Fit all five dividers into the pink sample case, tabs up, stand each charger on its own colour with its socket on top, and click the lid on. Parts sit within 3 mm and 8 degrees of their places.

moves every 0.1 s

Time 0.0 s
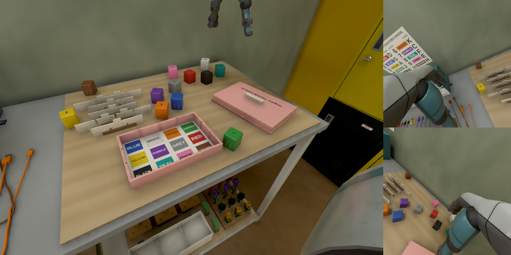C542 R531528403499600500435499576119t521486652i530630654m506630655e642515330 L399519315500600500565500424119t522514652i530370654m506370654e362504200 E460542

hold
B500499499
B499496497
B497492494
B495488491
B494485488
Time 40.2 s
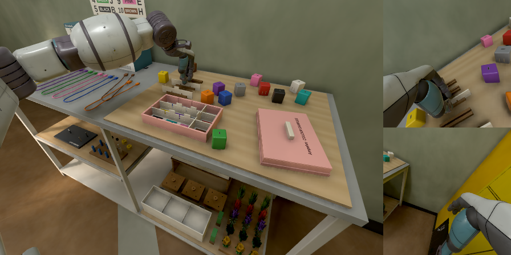C539 R679529230500600501564499577119t521486652i530630654m506630655e626516109 L497579438503600505456506410009t521457653i529428655m506427654e387540350 E540539

L500508500t500495500i500507499m500505500
L500504500t500496500i500506500m500505500
Lt500496500m500505500
Lt500501500i501500500m500505500
Lt501494498i500505498m500501499
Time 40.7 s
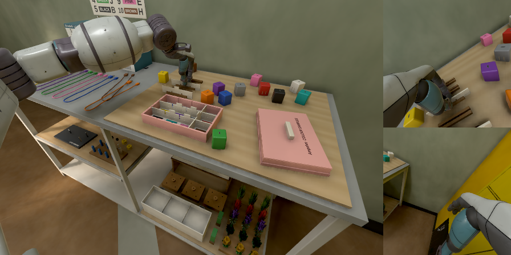C539 R679529230500600501564499577119t521486652i530630654m506630655e626516109 L497581438503600506456506410001t521455654i530433655m506434655e387540350 E540539

Lt501486495i500509496m500502498
L500500500t502480493i499512495m500503497
L500494500m500504497
L500486499i499512495m500505498
L500477498500502501500t502483494
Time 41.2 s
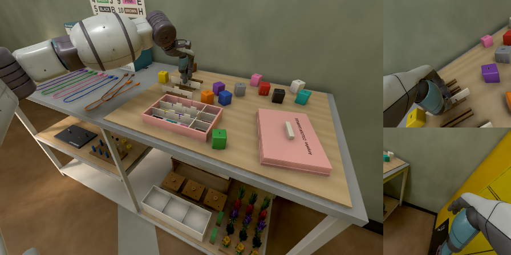C539 R679529230500600501564499577119t521486652i530630654m506630655e626516109 L497577437503600506456506411000t521452653i529434654m506433654e387540350 E540539

L500472495500504501500
L500475488500510500500
L500480481500517500500
L499486475499520500500
L498488473499521500500
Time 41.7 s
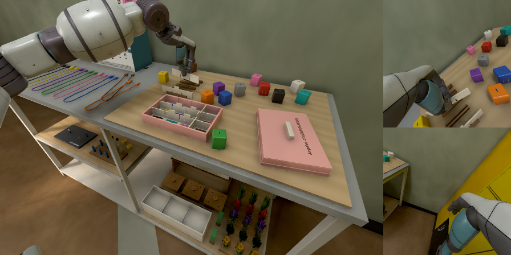C539 R679529230500600501564499577119t521486652i530630654m506630655e626516109 L497567429503600505436506424000t521452653i529434654m506433654e384538348 E540539

L499492472499521500500
L499494472499521500500
L499495472499521499500
L499496471499521499500
L499497471499520500500e490495493
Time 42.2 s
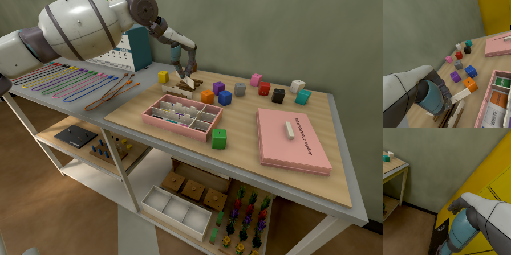C539 R679529230500600501564499577119t521486652i530630654m506630655e626516109 L497564414505600504412506452000t521452653i529434654m506433654e377537343 E540539

L499497471499520500500
L499497471499521500500
L499500471499521500500
L499500471498521500500
L499500471498521500500
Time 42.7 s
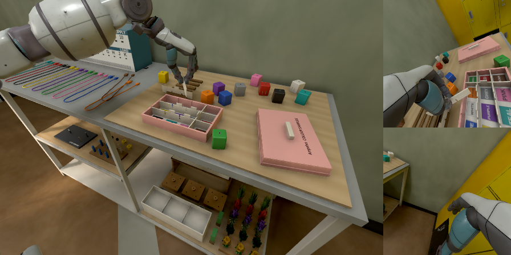C539 R679529230500600501564499577119t521486652i530630654m506630655e626516109 L497563399506600502401506486000t521452653i529434654m506433654e374536341 E540539

L500500471499521500500
L500502471499521501500
L499503471499521501500
L499504471499521500500
L499505471499521500500
